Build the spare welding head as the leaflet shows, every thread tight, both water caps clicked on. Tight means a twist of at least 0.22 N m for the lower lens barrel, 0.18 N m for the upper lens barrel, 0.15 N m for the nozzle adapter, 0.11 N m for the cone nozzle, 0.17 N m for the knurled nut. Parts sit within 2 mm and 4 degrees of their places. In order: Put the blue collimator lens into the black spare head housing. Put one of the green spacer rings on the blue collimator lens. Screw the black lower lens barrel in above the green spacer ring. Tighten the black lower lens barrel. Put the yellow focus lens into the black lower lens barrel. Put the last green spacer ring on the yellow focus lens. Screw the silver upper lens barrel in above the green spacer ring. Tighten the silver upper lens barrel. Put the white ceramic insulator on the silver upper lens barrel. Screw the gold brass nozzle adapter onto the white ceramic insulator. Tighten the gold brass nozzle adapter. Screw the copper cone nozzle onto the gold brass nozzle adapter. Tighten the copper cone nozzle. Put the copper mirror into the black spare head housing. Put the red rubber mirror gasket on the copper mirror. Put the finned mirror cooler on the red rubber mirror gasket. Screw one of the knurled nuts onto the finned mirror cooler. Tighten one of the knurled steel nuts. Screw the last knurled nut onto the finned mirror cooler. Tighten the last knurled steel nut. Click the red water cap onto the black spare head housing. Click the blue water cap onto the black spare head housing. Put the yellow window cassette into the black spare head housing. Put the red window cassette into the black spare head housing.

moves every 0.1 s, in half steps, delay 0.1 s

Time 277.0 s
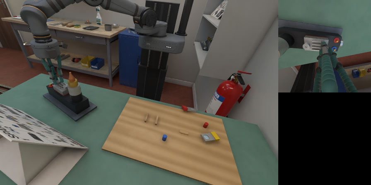C537 R401593395500600500402500482022e449498421

R498500498500604500500
R498500498500602500500
R498498498500604500500
R498498498500604500500
R498498500500604502500
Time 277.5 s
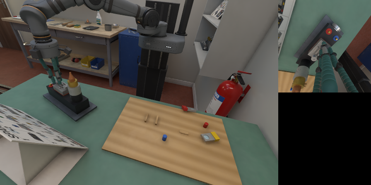C537 R401593395501600501430500572022e451501420

R498498500500602502500
R498498500500604502500e511516498
R498498500500604502500
R498498500500602500500
R498498500500604500500
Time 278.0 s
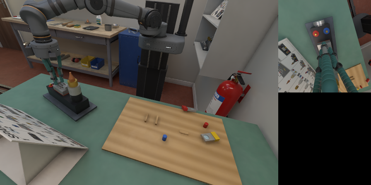C537 R401593395501600500520500598022e452505420

R498498500500604502500
R498498500500604502500e511518498
R498498500500604502500
R498498500500602500500
R498498500500604500500
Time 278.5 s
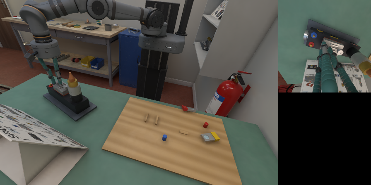C537 R401593395500600500592500539022e454510420

R498498500500606500500
R500498500500606500500e504524499
R500498500500608500500
R500498498500608500500
R500498498502604500500
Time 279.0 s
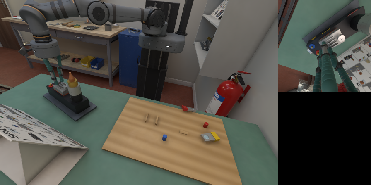C537 R401593395501600500585499448022e454515419

R498498500500568500500
R498500502500528500500
hold
hold
R500500500500516500500
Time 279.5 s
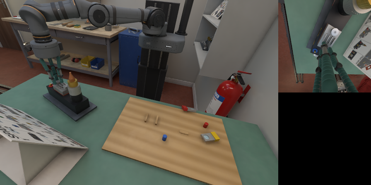C537 R401593395500600500558500419022e454517419

R500500500500528500500
R500500500500522500500
hold
R500500500500504500500
hold
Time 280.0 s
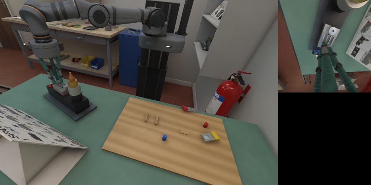C537 R401593395500600500547500412022e454518419

R500500500500502500513
hold
hold
hold
hold
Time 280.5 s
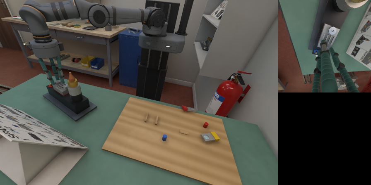C537 R401593395500600500547500412035e454518419

hold
R503480505
R510462508500498500515
R534454515500490500500
R559456519500482500500
R586464510500476500500
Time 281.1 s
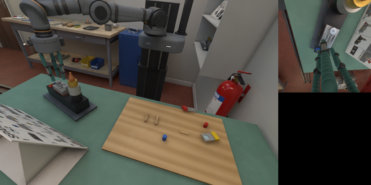C537 R404587397500600500549500413042e458513420

R604472500502470500500
R612480491502468498500e600478499
R612484485503468497500
R608490482502468498500
R609494480502468498500
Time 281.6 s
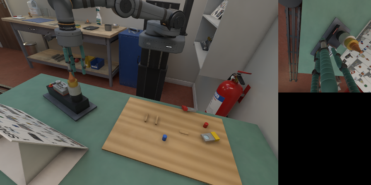C537 R430579397499600499570500429050e484505422

R611496479502468498500
R612496475503468497500
R612498473503468497500
R610502472502468498500
R610502472502468498500e575490512
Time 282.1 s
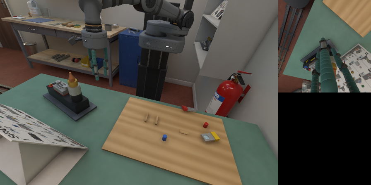C537 R459578391499600499588500452050e508499425

R610502474502468498500e569492511
R608504472500468498500e564480507
R607506470500470498500e561464501
R607506470502470498500e559460492
R607506468502468498500e558456486
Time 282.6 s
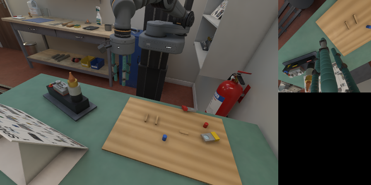C537 R489579384500600500598500480050e526494428

R607508468500468500500e558460486
R607510470500470500500e557466483
R607510470500470498500e555474483
R605512469500468498500e553480481
R605514467500468498500
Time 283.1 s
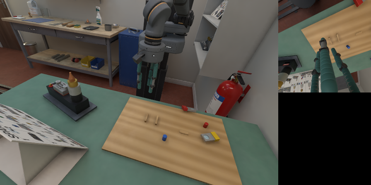C537 R518581376499600500600501510050e542484424

R605514467500470500500
R607516468498470500500
R605518469498468498500
R603520469500468498500
R601522466500470500500
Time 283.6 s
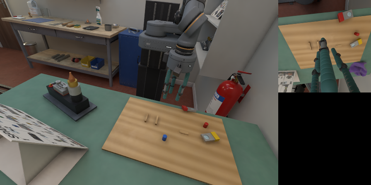C537 R547585368500600500592500539050e557485419

R603526467498470500500
R603530467498468498500e553538481
R601534468498468498500
R597540467498470500500
R589550468498470500500
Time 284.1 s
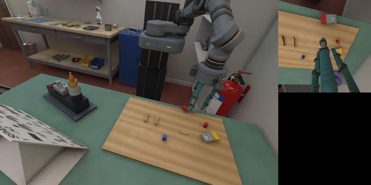C537 R574593359500600501577500564050e572494412

R575554473498472498500
R549552482498480498500
R522540490
R507522497
R500508498
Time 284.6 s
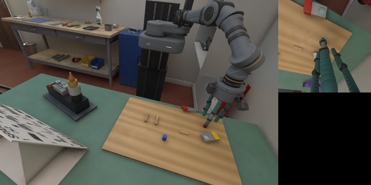C537 R591606354499600501563500578050e582506405

hold
hold
hold
hold
R498498500500498500500
hold
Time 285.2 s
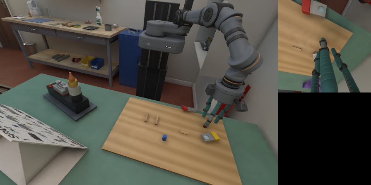C537 R591607353500600500563500578050e582507405

R498500500
hold
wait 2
R500518500500500500482
R498534500
R498536500
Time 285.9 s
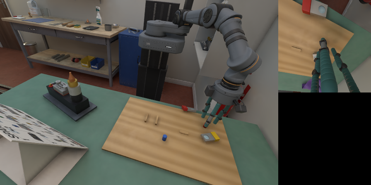C537 R591609354500600500562500578047e581507405

R500530500
R502518502
R502506500498502500500
hold
R500498500500500500478
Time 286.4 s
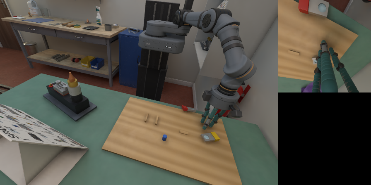C537 R591615353500600500563500578032e581512404

hold
R500500500
hold
hold
hold
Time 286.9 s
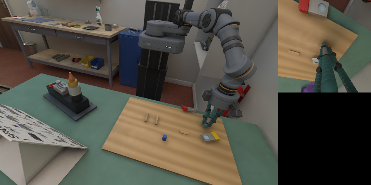C537 R591614353500600500563500578018e582511404

hold
hold
R500500500500500500504
hold
hold
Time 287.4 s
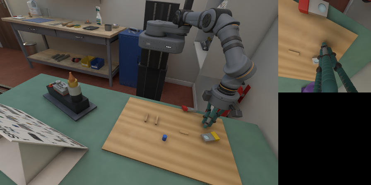C537 R591614353500600500563500578017e582511404

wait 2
R498480502
R491460502
R469448510500498500500e483464521
R445448519500496500500e470456526
R421452526500494500500
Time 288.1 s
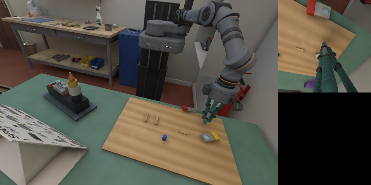C537 R587606355500600499562501579017e580506406

R405458531502494500500
R399464532504494501500
R397470533503494503500
R395472533502494502500
R395474533502492500500
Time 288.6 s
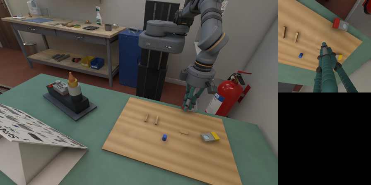C537 R561596363500600499557501582017e566493413

R395476533502492500500e441478516
R393478532502494502500e443484517
R395480533502494502500
R395480533502494500500
R393482532502494500500
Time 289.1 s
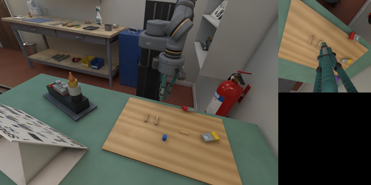C537 R532589371500600500552500586017e551486419

R393484530500494500500
R395486531500494500500
R395484531500494500500e443498510
R393486530502494502500e445502509
R393486530502494502500e443504506
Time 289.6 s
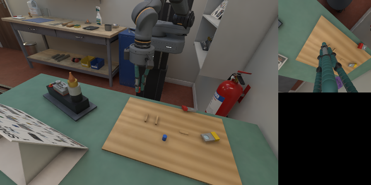C537 R503585380501600500546500589017e534482422

R394488528500494500500
R391490530500494500500
R392490528500494500500
R394490527500492502500
R392492528500492502500
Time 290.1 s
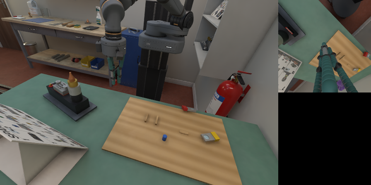C537 R474582387501600500541500591017e517484422

R392492528500494502500
R390494528500494500500e426522501
R390496526500494500500e424526500
R392498526500494502500e420526499
R391498524498494502500
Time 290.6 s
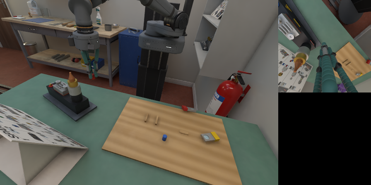C537 R445580394501600501535499594017e496489421

R391500524498494502500
R389502521500494502500
R388504519500494502500
R388508517498494502500
R388514515498494502500
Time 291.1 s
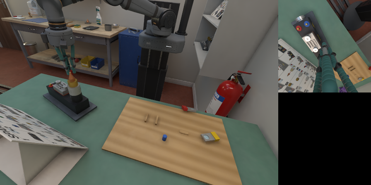C537 R416580400501600501529499596017e471496421

R392518510498494502500
R406524500497494503500e415552515
R422528492497494503500e426564513
R444530484e441562510
R463528480e455542509
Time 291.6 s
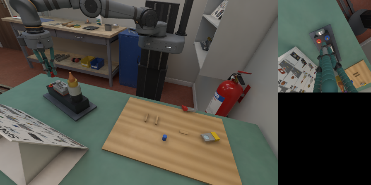C537 R391586400501600501524499597017e446509424

R481522484e478528506
hold
R499502494
hold
hold
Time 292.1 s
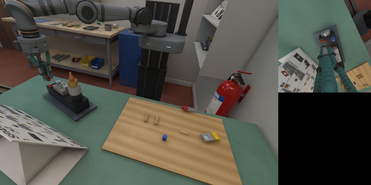C537 R388590398500600500524500597017e439516426

R500514498
R503524497500498500500
R503526497
R500522498
R498518500
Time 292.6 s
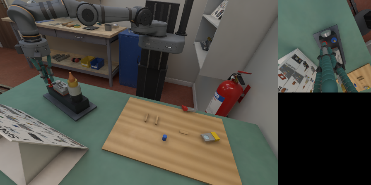C537 R388595397500600500523500597017e440518425

R498514502
R500518500
R500520498
hold
hold
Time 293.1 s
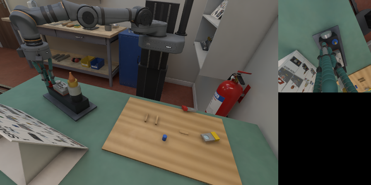C537 R388598398500600500523500597017e440520425

R500506498
R498508498
R498512498
R498514498
hold
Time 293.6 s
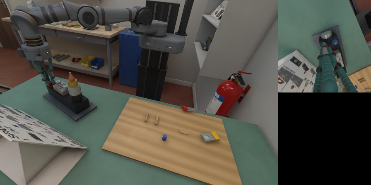C537 R388598398500600500523500597017e439521425

hold
R498510498
R498504498
R500498498
R500494498
hold
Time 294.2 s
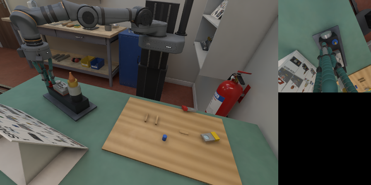C537 R388598398500600500523500597017e440520425

hold
R498496498
R498498498500500500512
R500500498
hold
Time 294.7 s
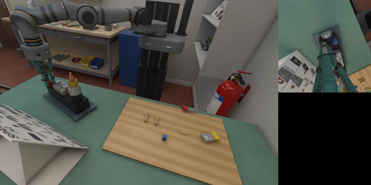C537 R388598397500600500523500597022e440521425

hold
hold
hold
R500478500
R502460502500500500521
